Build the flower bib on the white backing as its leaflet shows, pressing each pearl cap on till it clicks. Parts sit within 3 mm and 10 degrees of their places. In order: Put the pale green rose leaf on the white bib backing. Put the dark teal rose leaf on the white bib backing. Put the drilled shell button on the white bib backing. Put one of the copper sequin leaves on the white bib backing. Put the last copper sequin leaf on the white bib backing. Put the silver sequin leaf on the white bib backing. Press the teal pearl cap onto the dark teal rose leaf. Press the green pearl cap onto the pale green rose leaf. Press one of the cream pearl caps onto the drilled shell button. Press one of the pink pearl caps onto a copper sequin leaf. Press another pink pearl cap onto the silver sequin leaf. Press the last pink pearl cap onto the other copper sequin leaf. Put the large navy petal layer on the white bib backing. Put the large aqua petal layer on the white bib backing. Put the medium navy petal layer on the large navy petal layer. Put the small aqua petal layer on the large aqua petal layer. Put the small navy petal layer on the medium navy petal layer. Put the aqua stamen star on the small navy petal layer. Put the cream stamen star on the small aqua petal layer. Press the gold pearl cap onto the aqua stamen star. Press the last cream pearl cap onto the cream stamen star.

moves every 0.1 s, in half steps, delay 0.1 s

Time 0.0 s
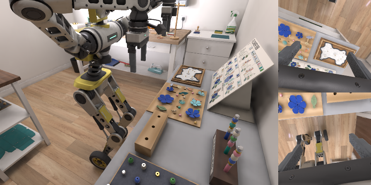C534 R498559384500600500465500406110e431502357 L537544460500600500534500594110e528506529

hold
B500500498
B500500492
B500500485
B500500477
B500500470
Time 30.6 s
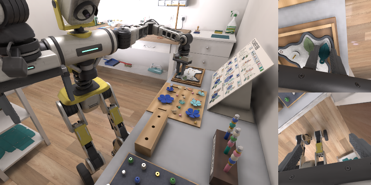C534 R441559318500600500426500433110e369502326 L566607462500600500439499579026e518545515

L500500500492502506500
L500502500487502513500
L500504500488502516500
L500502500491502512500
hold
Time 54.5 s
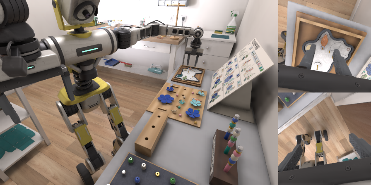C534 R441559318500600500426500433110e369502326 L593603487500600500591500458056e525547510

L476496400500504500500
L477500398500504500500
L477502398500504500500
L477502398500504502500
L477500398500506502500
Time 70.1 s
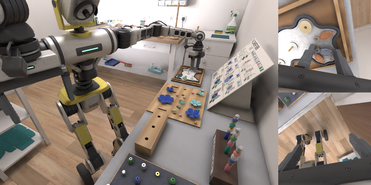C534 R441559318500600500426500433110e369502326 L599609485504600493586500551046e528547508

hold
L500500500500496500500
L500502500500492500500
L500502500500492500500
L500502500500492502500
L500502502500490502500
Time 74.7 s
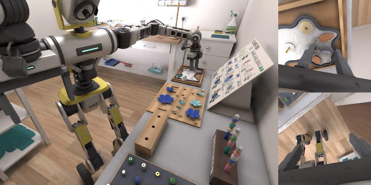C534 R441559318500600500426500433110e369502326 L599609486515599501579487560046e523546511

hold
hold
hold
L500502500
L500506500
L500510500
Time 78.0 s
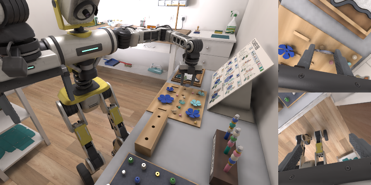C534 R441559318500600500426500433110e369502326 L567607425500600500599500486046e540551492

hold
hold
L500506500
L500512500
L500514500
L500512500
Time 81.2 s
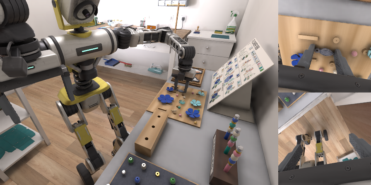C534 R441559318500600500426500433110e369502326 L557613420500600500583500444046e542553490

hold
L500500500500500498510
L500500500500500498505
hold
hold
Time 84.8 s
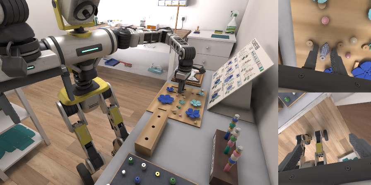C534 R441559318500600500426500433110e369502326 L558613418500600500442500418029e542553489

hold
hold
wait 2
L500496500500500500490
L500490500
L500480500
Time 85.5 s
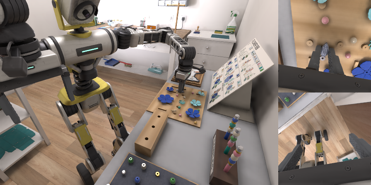C534 R441559318500600500426500433110e369502326 L558613418500600500442500418019e542553489

L500472500
L500472500
L500480500
L500488500
L500496500
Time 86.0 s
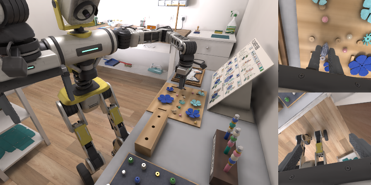C534 R441559318500600500426500433110e369502326 L558607418500600500442500418019e542552489

hold
hold
L507482512500494500500
L518466529500486500500
L536472556500476500500
L550486577500468500500
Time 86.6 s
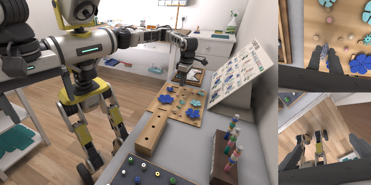C534 R441559318500600500426500433110e369502326 L559603421500600500447500415019e541551491

L555496587500462500500
L557500589502458500500
L557500589502456500500
L557500589500454500500
L557500589500454500500
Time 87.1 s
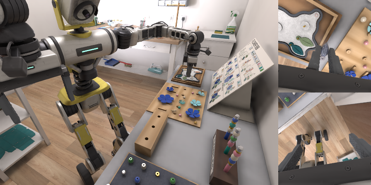C534 R441559318500600500426500433110e369502326 L574601445500600500481500402019e532547503

L557500589500454500500
L557498589500454498500
L557500589502456499500
L555502587502460499500
L553506580500466500500
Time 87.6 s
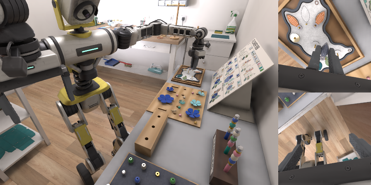C534 R441559318500600500426500433110e369502326 L590601470500600500525500403019e529545507

L542518565500474500500
L530530546502480499500
L517534523502488499500
L506530508500494500500
L500516500
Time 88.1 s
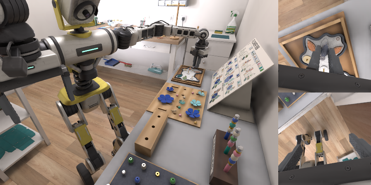C534 R441559318500600500426500433110e369502326 L600605485500600501546501411019e531546504

hold
L500500500
hold
hold
L498502500
L498504500
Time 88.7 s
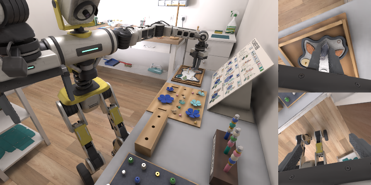C534 R441559318500600500426500433110e369502326 L600609486499600500548500412019e531547504

L500506500
L500506500
L500506500
L500508500
L500508500
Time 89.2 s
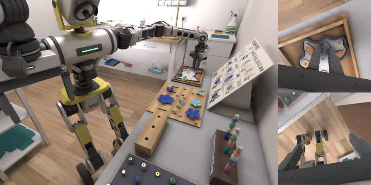C534 R441559318500600500426500433110e369502326 L600610486500600500548500412019e531547504

L500506500
L500504500
hold
hold
hold
L500500500500500500510
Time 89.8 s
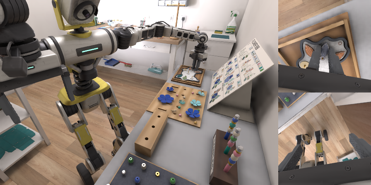C534 R441559318500600500426500433110e369502326 L600611486499600500548500412019e531547504

L500500500500500500505
hold
L500500500
L500488500
L498468500500502500500
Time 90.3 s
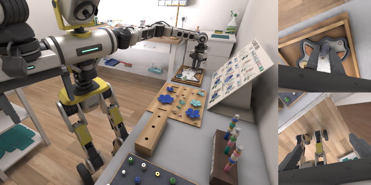C534 R441559318500600500426500433110e369502326 L600611486499600500548501412024e531547504

L492456484500508500500
L478452456500516500500
L465464432500522500500
L458482418500528500500
L456496409500532500500
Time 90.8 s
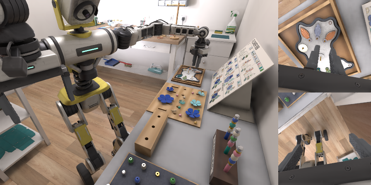C534 R441559318500600500426500433110e369502326 L595601474500600500535500406024e530545506

L454500407500534500500
L452502408500534502500
L452502408500536502500
L454500407498538500500
L456500409498540500500
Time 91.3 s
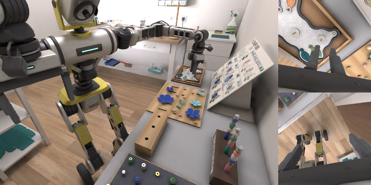C534 R441559318500600500426500433110e369502326 L582601449500600501502501400024e532547503

L454500409500540502500
L454500409500540502500e533512454
L454500407500540500500e534510451
L454500409500540500500e536508445
L454502409500538500500e534512436
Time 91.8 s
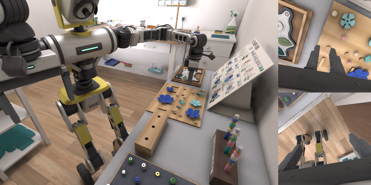C534 R441559318500600500426500433110e369501326 L569601423500600501464501407024e541550492

L454500409498536500500e531514431
L454500409500536500500e528514424
L454500409500534500500
L456502409500532500500
L457502414500528502500
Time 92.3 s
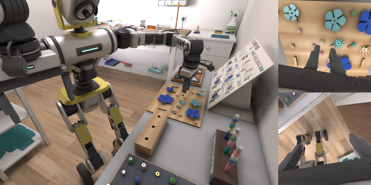C534 R441559318500600500426500433110e369502326 L556601398501600501434501425024e549554472

L463504423498522501500
L470512437498518500500
L478518456500512500500
L489524479500506500500
L497520493
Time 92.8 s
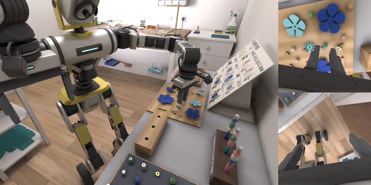C534 R441559318500600500426500433110e369502326 L547604381500600501422500437024e551557453

hold
L500502500
hold
hold
L500512500
L500524500
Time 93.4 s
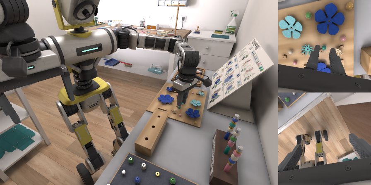C534 R441559318500600500426500433110e369502326 L547606381500600500422500437024e551558452

L500526502
L500522500
L500518500
L500512500
hold
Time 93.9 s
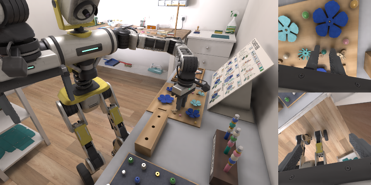C534 R441559318500600500426500433110e369502326 L547612381500600500422500437024e551560453

hold
L500500500500502500476
hold
hold
hold
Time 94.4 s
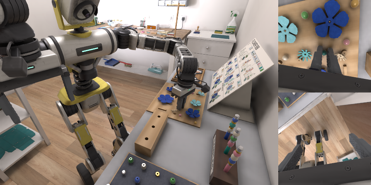C534 R441559318500600500426500433110e369502326 L547613381500600500421500438012e551561453

hold
L500494500
L500488500
L500480500
L500474500
L500474500
L500478500
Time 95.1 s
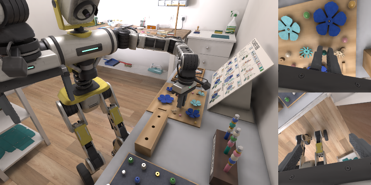C534 R441559318500600500426500433110e369502326 L547609381500600500421500438012e551559453

L500488500
hold
hold
L505484515
L510470535
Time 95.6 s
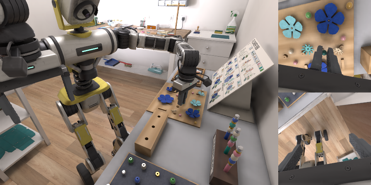C534 R441559318500600500426500433110e369502326 L547606381500600500421500438012e551558452

L518476562
L525490584500500502500
L528498597
L530500600
L528500597
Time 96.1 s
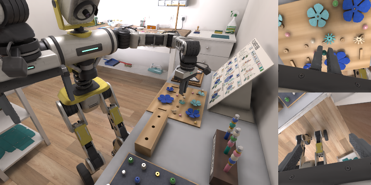C534 R441559318500600500426500433110e369502326 L553601399500600500421499438012e549555471

L528500597
L528500597
L530500600500500500500
L530502600
L528502597
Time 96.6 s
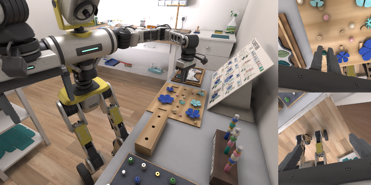C534 R441559318500600500426500433110e369502326 L561601426500600500421499438012e538550495

L528500597
L528500597
L529502595500502500500e453486542
L526506588e459494534
L522516571e470490522
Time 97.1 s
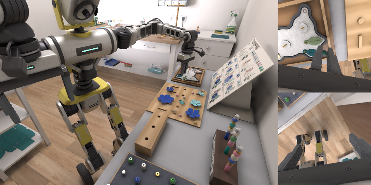C534 R441559318500600500426500433110e369502326 L569601453499600499421499439012e524544511

L516524553e480492514
L510526529
L504526509
L500518502
hold
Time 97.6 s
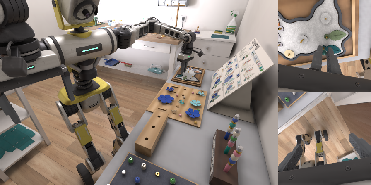C534 R441559318500600500426500433110e369502326 L573607466499600500421499439012e520542514

hold
hold
hold
L502500499
hold
L502502500
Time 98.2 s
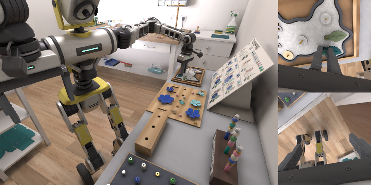C534 R441559318500600500426500433110e369502326 L573608466500600500421499439012e520542514

L500504500
L500506500
L500508500
L500510500
L500510500
